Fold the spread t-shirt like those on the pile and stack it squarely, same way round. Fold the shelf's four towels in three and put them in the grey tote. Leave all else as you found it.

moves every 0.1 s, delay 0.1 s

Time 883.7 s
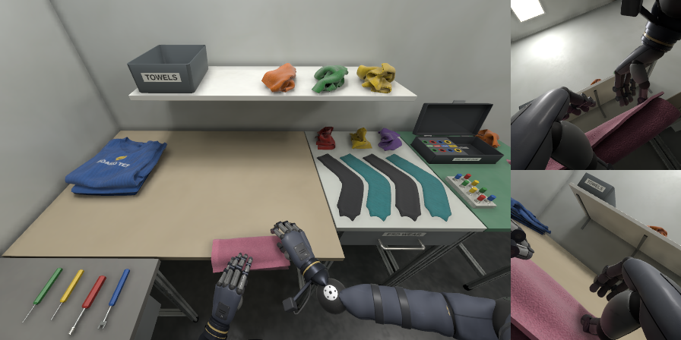C543 R520654331467570564468429562035t515522624i521571625m504572625r487572622l472574609e616608264 L495664308538527588489596476096t515510623i521396625m504396626r487395621l473400605e441633203 E500543

L507500520
L506500518
L505500516
L504500512
L503500507
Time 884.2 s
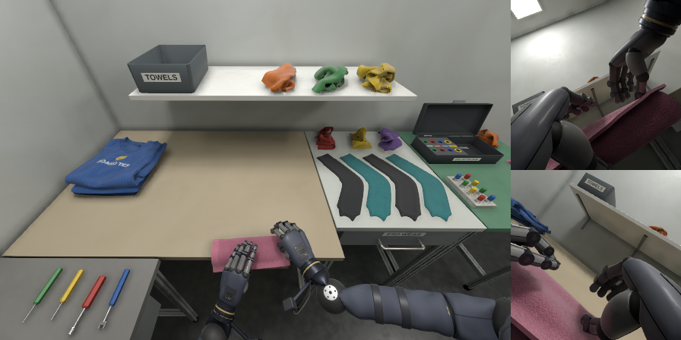C543 R520654331467570564468429562035t515522624i521571625m504572625r487572622l472574609e616608264 L498664318538527588489596476096t515510623i521396625m504396626r487395621l473400605e444636211 E500543

L501500503
L500500501
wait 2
Lt500492501i500505501m500504500r500505500l500505503
L500500499
L499500498i500505500m500504500r500505500
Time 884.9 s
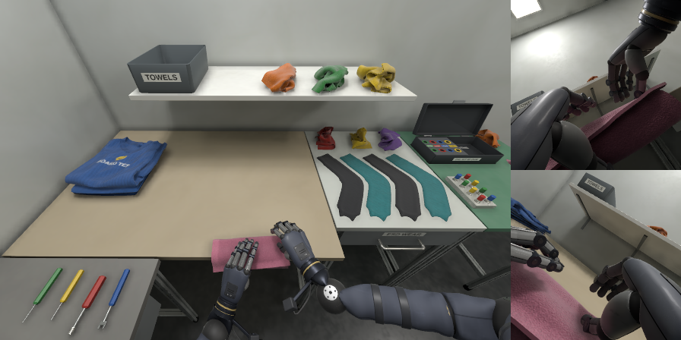C543 R520654331467570564468429562035t515522624i521571625m504572625r487572622l472574609e616608264 L499664320538527588489596476093t515507624i521399626m504397626r487397621l473402606e445636213 E500543

Lt500495500i500504500m500505500r500506500l500502501
L499499499t500496500r500506500l500503501
Lt500496500i500504500m500505500r500506500l500510502
L500499499t500496500i500504500m500505500r500506500l500503501
L500499499t500495500m500505500r500506500l500507501
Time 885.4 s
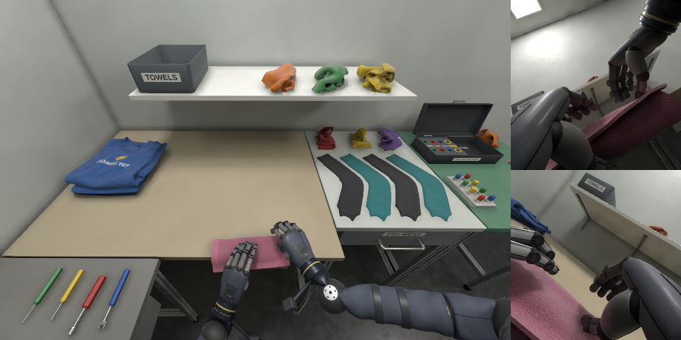C543 R520654331467570564468429562035t515522624i521571625m504572625r487572622l472574609e616608264 L499664320538527588489596476080t515499624i521405626m504403625r488405621l473409608e445636212 E500543

L499500498i500503500m500505500r500506500l500506500
L499500498t500496500i500504500m500505500r500505500l500506500
Rt500498500 L499499498t500496500m500505500r500505500l500505500
L499499498t500496500i500503500m500505500r500505500l500506500
L499499497t500496500i500503500m500505500r500505500
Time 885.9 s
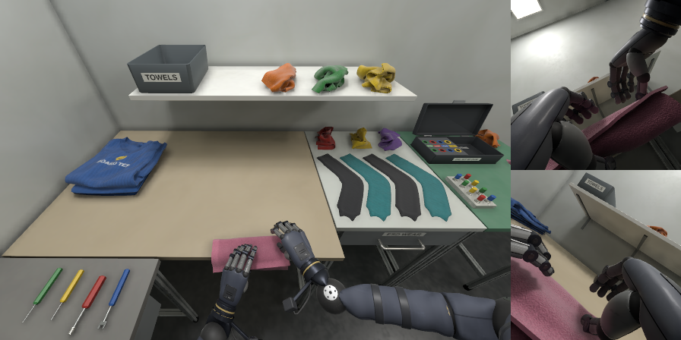C543 R520654331467570564468429562034t515522624i521571625m504572625r487572622l472574609e616608264 L498663319538527588489596476066t515493624i521411626m504412625r488415621l473419609e444636211 E500543

L500499497t500496500i500504500m500505500r500505500l500505500
L500499497t500496500m500505500r500505500l500505500
L499499496t500496500i500504500m500505500r500505500l500505500
L499499496t500496500i500504500m500505500r500505500l500505500
L499498497t500496500i500504500m500505500r500505500l500505500
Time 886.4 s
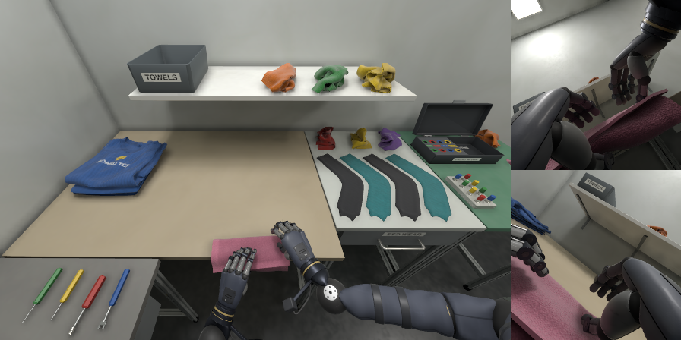C543 R520654331467570564468429562034t515522624i521571625m504572625r487572622l472574609e616608264 L498663317538527588489596476055t515488624i521416626m504419626r488422621l473428609e444635209 E500543

Rt500497501 L500498498t500496500i501504500m500505500r500505500l500505500
L500498497t500495500i501504500m500505500r500505500l500505500
L500498497t500495500i500505500m500505500r500505500l500505500
L499499497t500495500i500505500m500505500r500505500l500505500
L499499498t500495500i500506500m500505500r500505500l500505500
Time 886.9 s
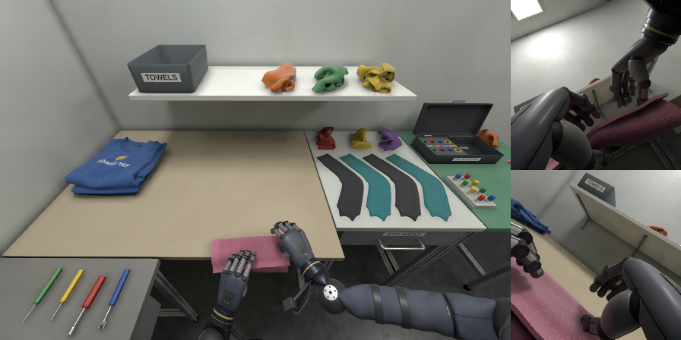C543 R520654331467570564468429562035t515522625i521571625m504572625r487572622l472574609e616608264 L498662315538527588489596476041t515481625i521423626m504427626r488430621l472435609e443635207 E500543

L499498498t500495500i500506500m500505500r500505500l500505500
Lt500495500i500506500m500506500r500504500l500505500
Rt499498500 Lt500495500i500506500m500506500r500505500l500505500
L500500500t499495500i500506500m500506500r500505500l500505500
L500499500t499495500i500506500m500506500r500505500l500505500
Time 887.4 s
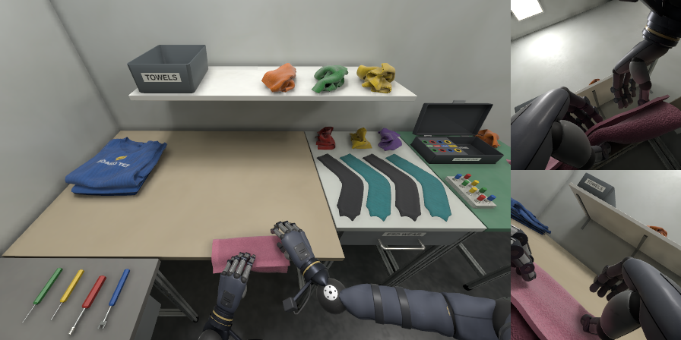C543 R520654331467570564468429562034t515522625i521571625m504572625r487572622l472574609e616608264 L498661314538527588489596476026t516475625i521432626m504436626r488437621l472443609e443634206 E500543

L499499500t500494500i500506500m500506500r500505500l500505500
Lt500494500i500506500m500506500r500505500l501505500
Rt500497500 Lt500494500i500507500m500506500r500505500l501505500
Lt500494499i500507499m500506499r500505500
Lt500493499i500507499m500507499r500505500
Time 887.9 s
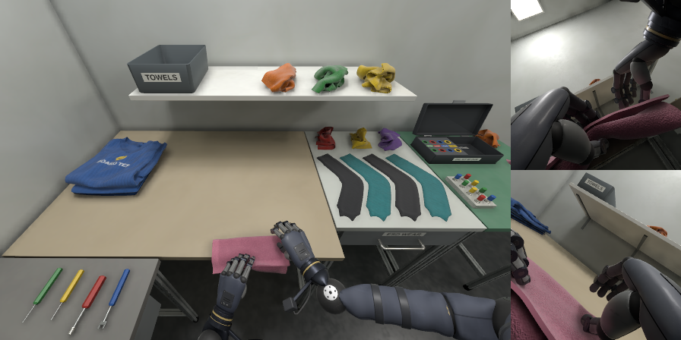C543 R520654331467570564468429562034t515522624i521571625m504572625r487572622l472574609e616608264 L497661314538527588489596476012t515468625i521440626m504443626r488444622l472450609e443634206 E500543

Lt500492499i500507499m500508499r500505500
L500500500t500497500i500507500r500506500
Lt500497499i500508499m500503498r500506499
Li499509498r500505499
Lt501484496i499508497m501506497
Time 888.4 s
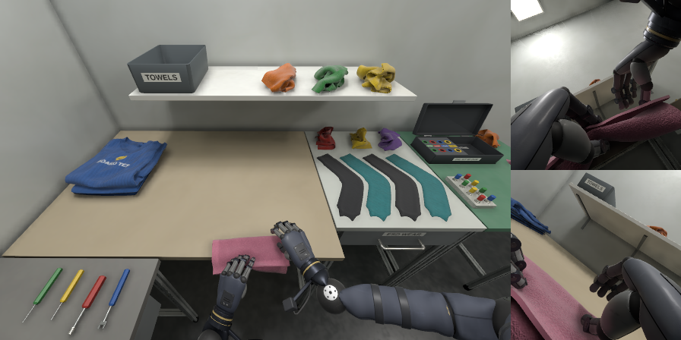C543 R520654331467570564468429562035t515522624i521571625m504572625r487572622l472574609e616608264 L497661314538527588489596476010t515471626i522446627m503446627r487450623l473451609e443634206 E500543

Lt503471490i498513494m501510496
Lt505459483i498519491m501514494
Lt505458481i498521490m501514493r502507497
Lt505460481
hold
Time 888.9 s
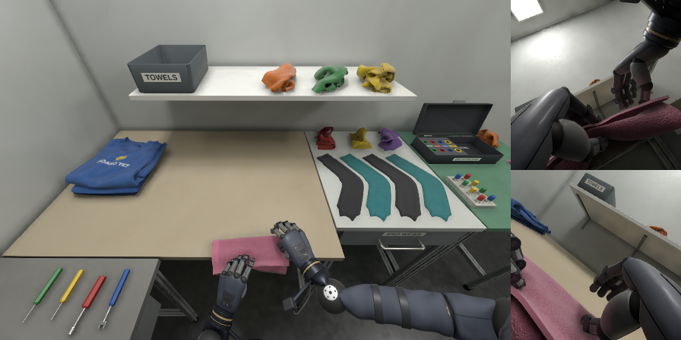C543 R520654331467570564468429562035t515522624i521571625m504572625r487572622l472574609e616608264 L497661314538527588489596476005t515466625i521447626m503447627r487451623l473451609e443634206 E500543

Lt505461481i498522490
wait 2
Le494501503
Le483502508
Le475503513
Le473503515
Le474502517
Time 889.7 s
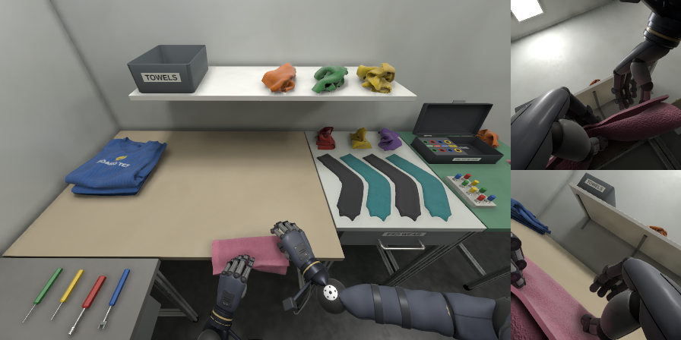C543 R520654331467570564468429562035t515522624i521571625m504572625r487572622l472574609e616608264 L497661314538526588489596476005t514466625i520447626m503447627r487451623l473451609e437635209 E500543

Le474501519
Le475500522
Le476499523
Rt499497501 Le478498525
Le479498526
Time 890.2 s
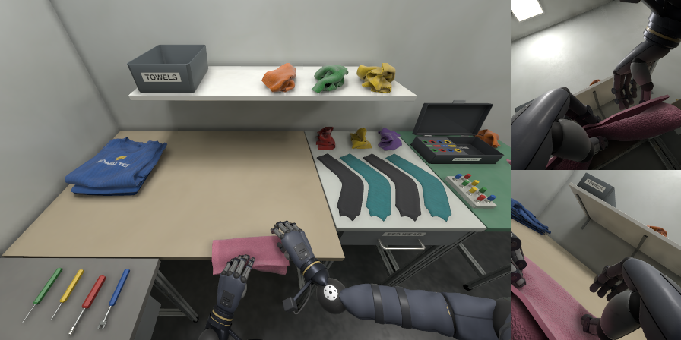C543 R520654331467570564468429562035t515522624i521571625m504572625r487572622l472574609e616608264 L497661314539526588489596476005t514466625i520447626m503447627r487451623l473451609e423635220 E500543

Le481497528
R500499500 L499501500e484497526
R500495501t500497500 L499500500e490497516
R501489501 L500498500
R504481500500500500500t500498500e508489503 L500493501498499499500
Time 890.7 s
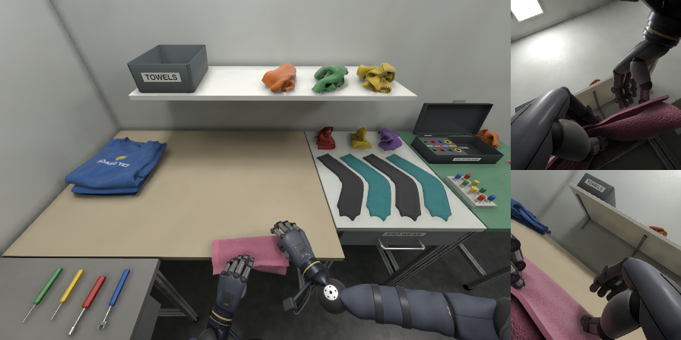C543 R520653331467570563468429562035t515522625i521571625m504572625r487572622l472574609e616607264 L497661314539527588488596476005t514466625i520447626m503447627r487451623l473452609e415634232 E500543

R508475499499501500500t500501500e512484502 L499487504496498498500
R517472499498502499500t500502500 L496477509493496498500
R524472499498503499500 L493469513491495498500
R527473499498503499500 L492465516490495498500
R527475499497502499500t500501500 L491465517490495498500
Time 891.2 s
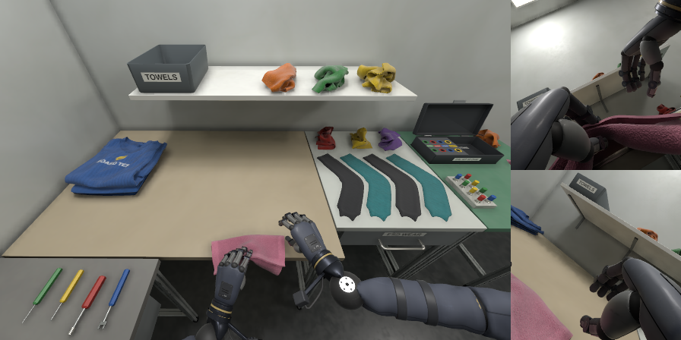C543 R527640330470572563469430565036t515521625i521571625m504572625r487572622l472574609e623598262 L496652318535534587492594466004t514466625i520447626m503447627r488454621l473452609e413633228 E500543

R523478500497502499500 L490469518490494497500t506460481m502514493e511502484
R519481501497502498500 L489473518490493496500
R516483503497502498500 L489476518490492496500
R516484503497502499500 L488477518490492497500e526506490
R516484504497503499500 L487477519490493497500e513505506
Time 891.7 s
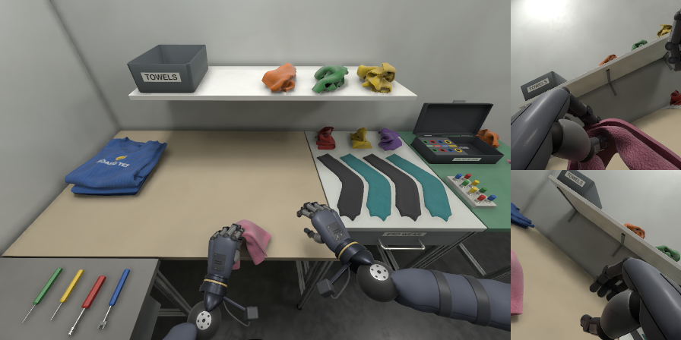C543 R538630330474576560470435569035t515522625i521571625m504572625r487572622l472574609e632585257 L491637327529548583501587450004t515467625i521448626m508447627r488455621l473452609e420634218 E500543

R514485505497503499500 L486478519490493497500e504505519
R512486506497502499500 L485480519489493497500
R512487505497502498500 L486481518489493497500
R512487505497502498500 L486480517489493497500
R511486505497502499500 L486480517489493496500
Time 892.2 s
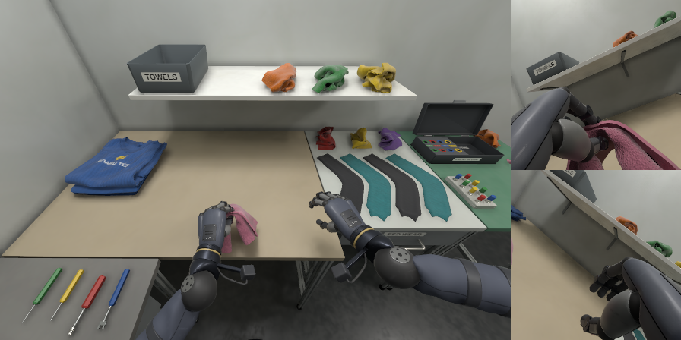C543 R547621333479580556472440575035t515522625i521571625m504572625r487572622l472574609e635576254 L482625337521563575515574434005t514468626i521449626m509447626r488455621l473452609e424636228 E500543

R510486505497502499500 L486480516489493496500
R508486505497502499500 L485480514490492496500
R507486505497502499500 L485479513491491496500
R507486505497502499500 L485479512492491496500e513498532
R507486505497501499500 L485479512492491495500e513496533
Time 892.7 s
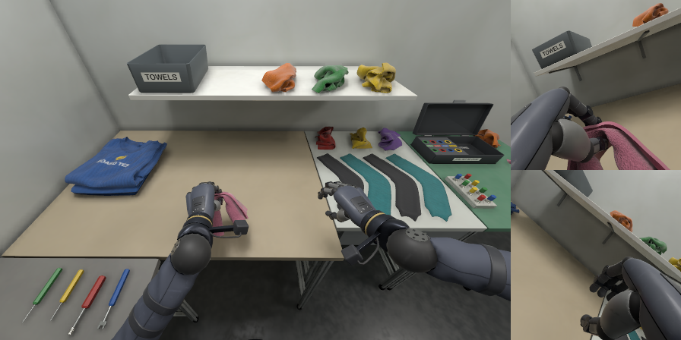C543 R552615335482583552473445579035t515522625i521571625m504572625r487572622l472574609e637570252 L475616345516574566528560425005t514468626i521449626m509447626r488455621l473452609e429637245 E500543

R507487506497501499500 L485480512492491495500
R507487506497501499500 L484480511492490495500
R506487506497501499500 L484480510492490495500
R506487506497501499500 L484480510492491495500
R505487506497501499500 L483480510492491495500
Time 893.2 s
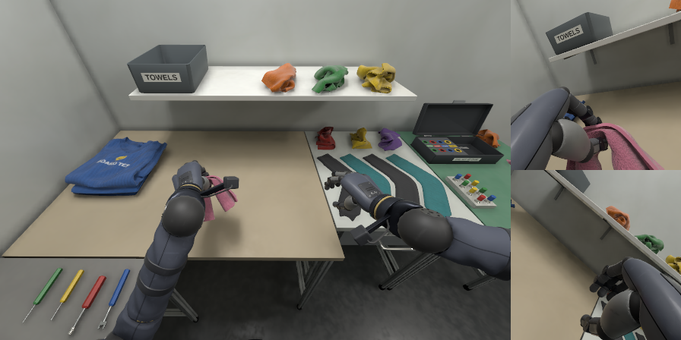C543 R556608338485586548474450583035t515522625i521571625m504572625r487572622l472574609e638566252 L467605351513582556546546424005t513468626i521449625m509447626r488455621l473452609e437635262 E500543

R504487506497501498500 L483480509492490495500t507458480
R503487506 L484481508493490496500
R503489506498501499500 L485482507493492496500
R502491505497501500500 L486485506494493496500
R501493503 L490489504496495497500
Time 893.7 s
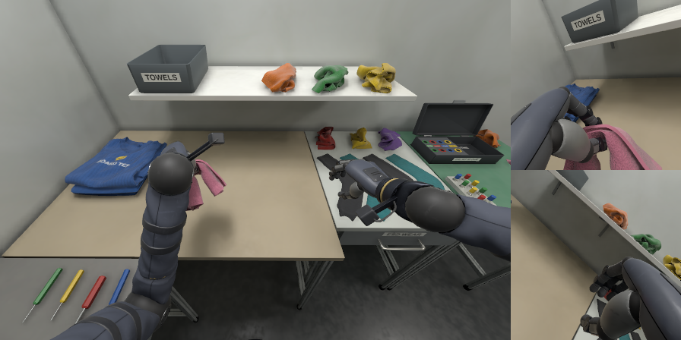C543 R559601341488589543475455586035t515522625i521571625m504572625r487572622l472574609e637564253 L457594356512588545563529428005t512468626i521450625m509448626r488455621l473452609e444627279 E500543

R500495502499500499500 L493493502497496498500
hold
R500499500
L500500500
hold
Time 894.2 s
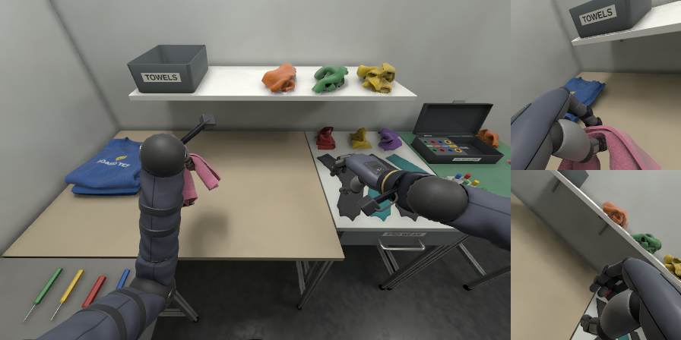C543 R559598342488590541475457587035t515522625i521571625m504572625r487572622l472574609e637563254 L454591357512590542568523431005t512468626i521450625m509448626r488455621l473452609e446623285 E500543

hold
hold
hold
hold
hold
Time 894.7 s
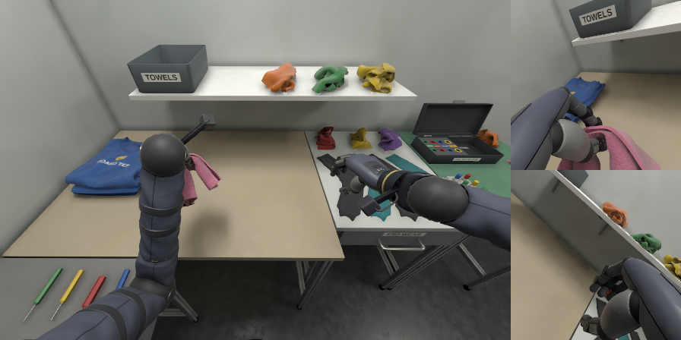C543 R559598342488590541475457587035t515522625i521571625m504572625r487572622l472574609e637563254 L454591357512590542568524431005t512468626i521450625m509448626r488455621l473452609e446623285 E500543

hold
hold
hold
hold
R500497500e501493500 L500496500
R500490500e500488500 L500490500e501490501
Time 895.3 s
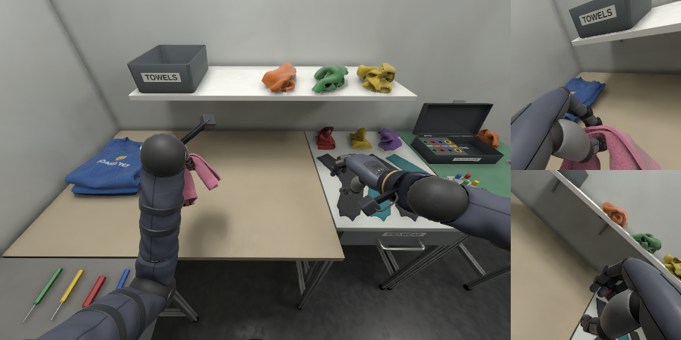C543 R559598342488590541475457587035t515522625i521571625m504572625r487572622l472574609e637563254 L454591357512590542568524431005t512468626i521450625m509448626r488455621l473452609e446623284 E500543

R500483500e500483500 L500483499e501483500
R500478499e500479500 L500477499e501478501
R500473499e500477500 L500473499e501475504
R500474499e500478500 L500474500e501476504
R500478500e500479500 L500478500e501478502
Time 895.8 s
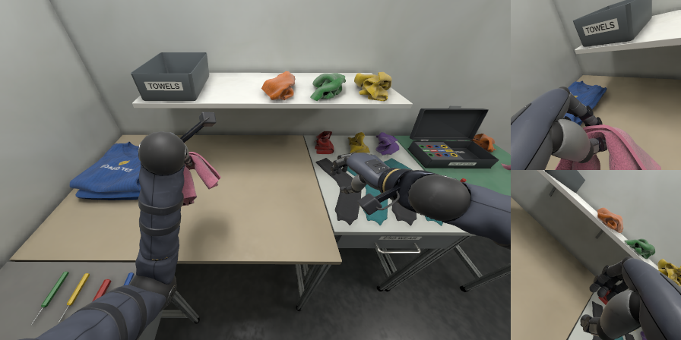C543 R559597342488590541475457587035t515522625i521571625m504572625r487572622l472574609e637561254 L454590357512590542568524431005t512468626i521450625m509448626r488455621l473452609e446621286 E500543

R500480500e500480501 L500480500e500480500
R500480500e500480501 L500480500e500480500
R499480500e500480501 L500480500e500480500
R499481500e500480501 L500481500e500480499
R500480500e500479500 L500480500e500479499
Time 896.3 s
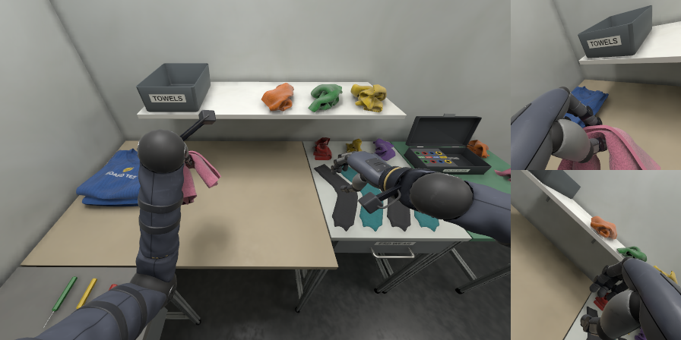C543 R559596342488590541475457587035t515522625i521571625m504572625r487572622l472574609e637562254 L454589357512590542568524431005t512468626i521450625m509448626r488455621l473452609e446622286 E500543

R500479500e500478500 L499479500e500479500
R500480500e500479500 L499480500e500480500
R500484500e500482500 L500484499e500483497
R500491500e500487500 L500491499e500488495
L500497500
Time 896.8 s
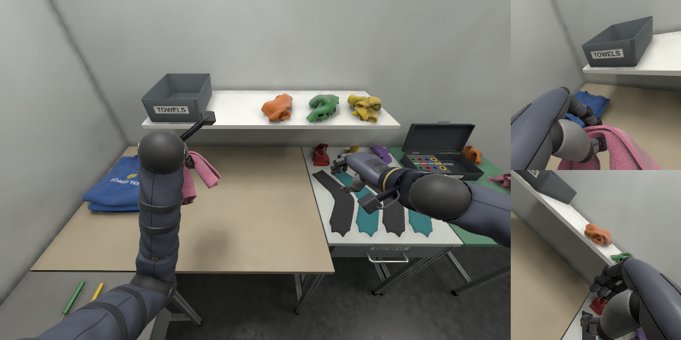C543 R559597342488590541475457587035t515522625i521571625m504572625r487572622l472574609e637562254 L454590357512590542568524431005t512468626i521450625m509448626r488455621l473452609e446623285 E500543

hold
hold
hold
hold
R500499499
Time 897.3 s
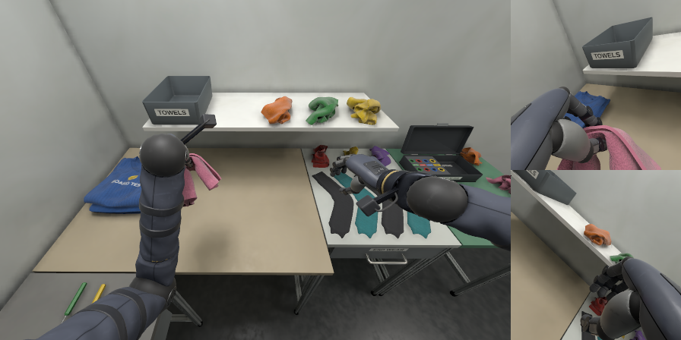C543 R559599342488590541475457587035t515522625i521571625m504572625r487572622l472574609e637563254 L454591357512590542568524431005t512468626i521450625m509448626r488455621l473452609e446623284 E500543

hold
hold
Re499505500
hold
Re499510499
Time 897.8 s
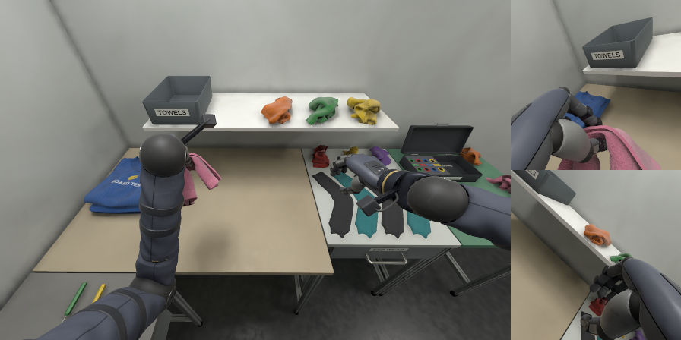C543 R559598342488590541475457587035t515522625i521571625m504572625r487572622l472574609e637563254 L454591357512590542568524431005t512468626i521450625m509448626r488455621l473452609e446623285 E500543

Re498514499
hold
Re499511499
Re498515499
Re497517499
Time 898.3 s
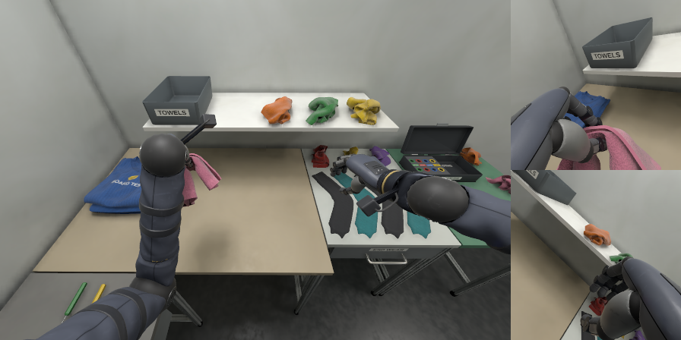C543 R559598342488590541475457587035t515522625i521571625m504572625r487572622l472574609e637569254 L454591357512590542568524431005t512468626i521450625m509448626r488455621l473452609e446623285 E500543

Re496517499
Re496517499
Re495519499
Re494522499
Re493524499
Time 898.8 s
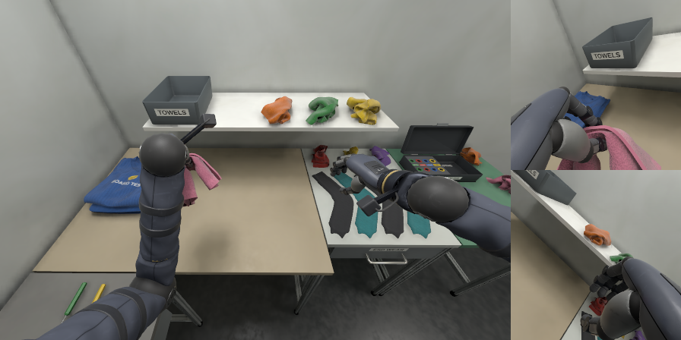C543 R559598342488590541475457587035t515522625i521571625m504572625r487572622l472574609e635578253 L454591357512590542568524431004t512468626i521450625m509448626r488455621l473452609e446623285 E500543

Re491526499
R499500500501500501500t500494500i500506500m500506500r500506500l500506500e490525498
R497501500501500503500t500486500i500515500m500514500r500513500l500515500e495516496 L502500500
R494503500503499506500t500478499i500522500m500518500r500518501l500518499 L504500500499501500500
R490505500504499510500t500477499i500522500m500520500r500519501l500517496 L507499501499503500500
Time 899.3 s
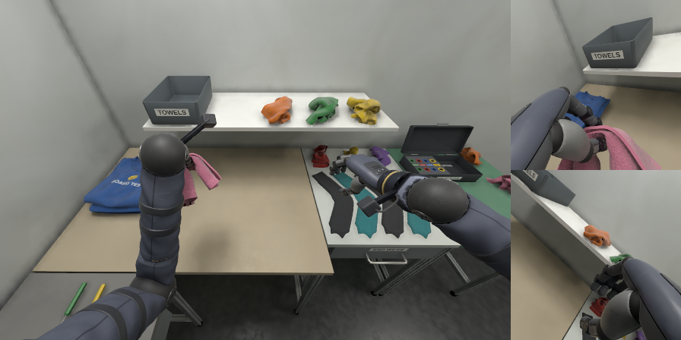C543 R558599342486590542475456586045t515517625i521577625m504577625r487577622l472580609e631590252 L454591357512590542568524431005t512468626i521450625m509448626r488455621l473452609e446623285 E500543

R487507500505498513500m500515500r500515499 L510499502500504500500
R485508500507498516500t500492500r500510499l500507497 L511500502500504499500
R484509500508498518500 L512500502500503499500
R483509500508497518500 L512500503500504500500
R482509501507497517500 L512499503500504500500
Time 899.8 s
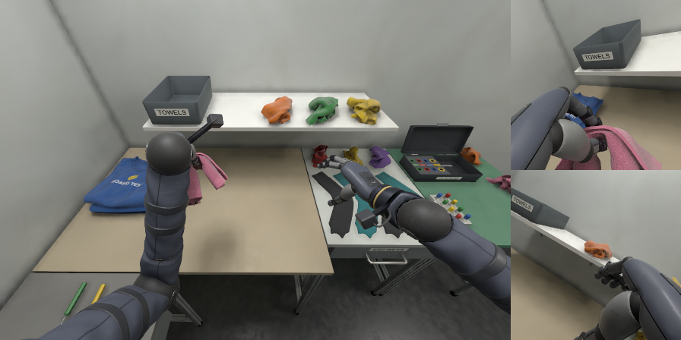C543 R551602343463578551486442580090t515494624i521599625m504599626r487599622l472598606e627600244 L460591358515590541564523427005t512468626i520450625m509448626r488455621l473452609e448623285 E500543

R482510501507497518500 L512499503500504500500e499498503
R482510501508497518500 L512500503500504499500e497498503
R482511501508498518500 L511500502500504499500
R482511501507498518500 L511500502500504500500
R482510501507497518500 L512500503499504500500e499497503
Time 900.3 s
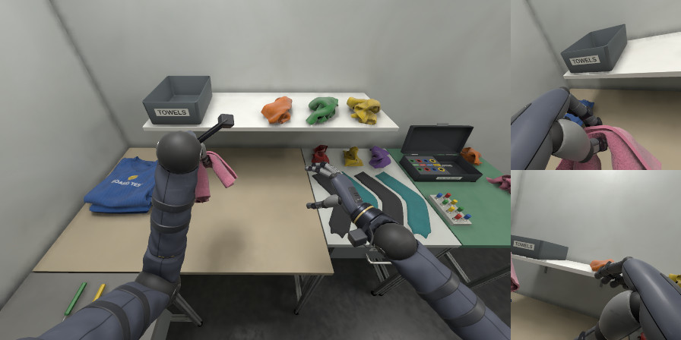C543 R540606344438554558503429570090t515494625i521599625m504599626r487600622l472600605e613618235 L466590359518590540558523422005t513468626i520450625m509448626r488455621l473452609e448622286 E500543

R482510501508497517500 L513500503499504499500e497497504
R482511501508497517500 L512500503500504499500
R481512501507497518500 L511500503500504500500
R481510502507497518500 L512499502500504500500
R481510502507497518500 L512499502500504500500
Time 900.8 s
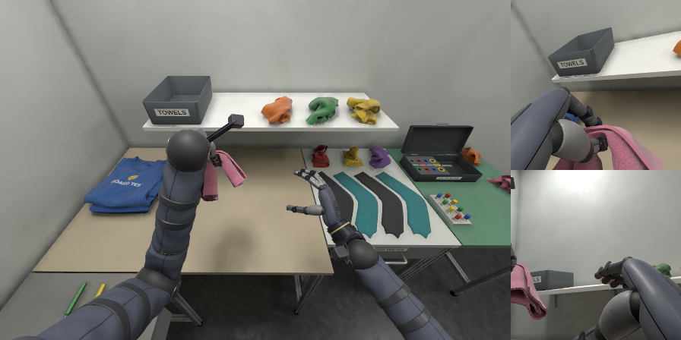C543 R531611344424525559522424561090t515494625i521599625m504599626r487600622l472600605e597629233 L473591361521590538553523418004t513469626i520450625m509448626r488455621l473452609e449621288 E500543

R481511502508497518500 L512500503500504500500
R481511502507497517500 L512500503500504499500e511500499
R483509502506498515500 L511500502500504499500e512500499
R486507501505498513500 L509500501499503500500e509500499
R490505500504498509500 L506500501
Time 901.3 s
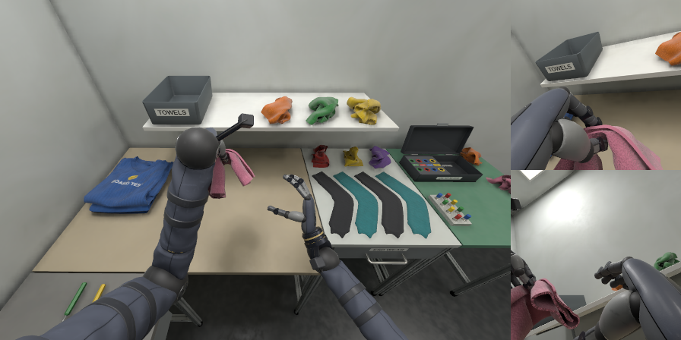C543 R519615345418488556546428552090t515494625i521599625m504599626r487600622l472600605e583635238 L480590362524590537546523414004t513469626i520450625m509448626r488455621l473452609e453620288 E500543

R493503500503499506500 L503500501500501500500
L502500500
R499500500
hold
hold
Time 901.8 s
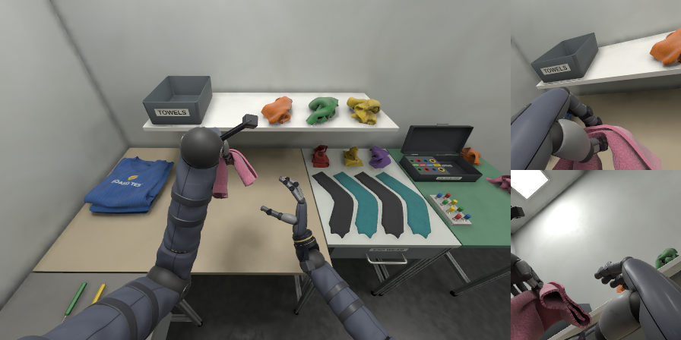C543 R516617346419477554552430549090t515494625i521599625m504599626r487600622l472600605e578637240 L482591362524590536545523413004t513469626i520450625m509448626r488455621l473452609e454620288 E500543

hold
hold
hold
hold
hold
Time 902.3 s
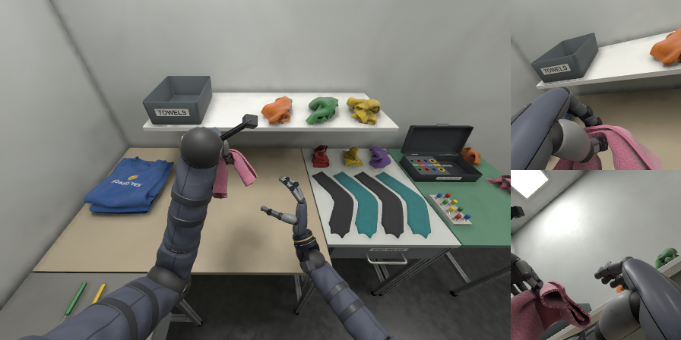C543 R516617346419478554552430549090t515494625i521599625m504599626r487600622l472600605e578637240 L482591362524590536545523414004t513469626i520450625m509448626r488455621l473452609e454620288 E500543

hold
hold
hold
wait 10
R496498501500501501500t500507500i500495500m500496500r500493500l500494503
R492496502500502503500t500510500r500490500l500492504
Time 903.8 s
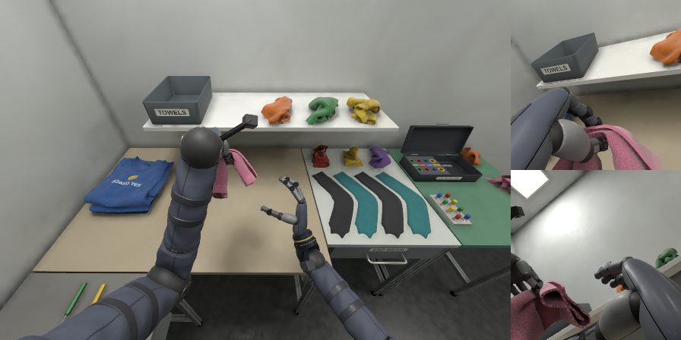C543 R516617346419477554552430549089t515495625i521599625m504599626r487600622l472600605e578637240 L482591362524590536545523414004t513469626i520450625m509448626r488455621l473452609e454620288 E500543

R485493505501504506500t500504500m500496500r500496500l500496502
R479490508501506507500t500503500i500496500m500495500r500496500l500496501
R474488512501507507500t500502500i500496500m500495500
R472487514501506507500i500496500m500495500
R474487517t500507500i500497500m500499500
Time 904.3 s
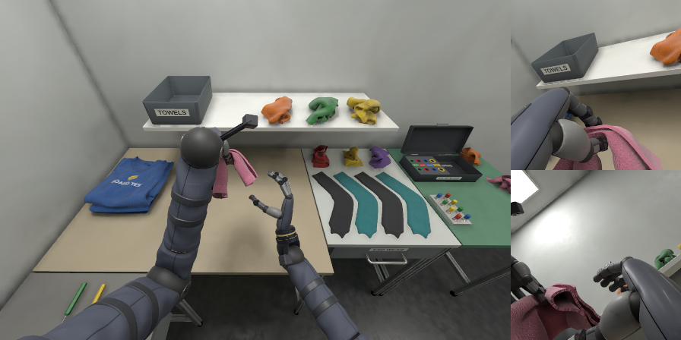C543 R506612350427468561564436543073t515503625i521591626m504591625r487591622l472591608e563639243 L482591362524590536545523414004t513469626i520450625m509448626r488455621l473452609e454620288 E500543

R478489518500501501500t500501500i500499500m500499500
R484493515t500507500i500496500m500497500e491497518
R489495510t500498500i500500499m500499500l501498501e498497514
Ri500501500
Ri500502500
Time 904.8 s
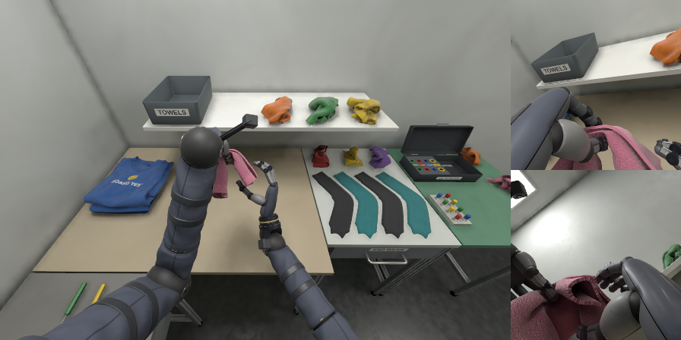C543 R497607358429466562566437541066t515508625i521588625m504588626r487590622l472591608e553638251 L482591362524590536545523414004t513469626i520450625m509448626r488455621l473452609e454620287 E500543

R500500500l501500500
R500500500l500501500
hold
Rl499501500
hold
Rl500501500
